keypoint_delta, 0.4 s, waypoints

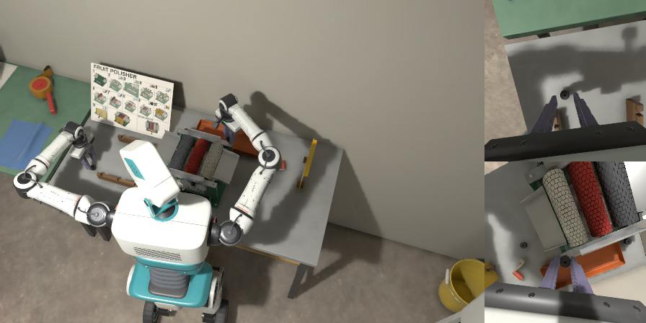R -26 1655 1133, 1 100 0, -66 0 75, 25. L -670 1779 1076, 1 100 -1, 31 0 95, 41. Base. Camera 1832, 2 85 52, 100 -2 0

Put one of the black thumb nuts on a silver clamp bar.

R497506501484500519515499482 L500500500 B500500500
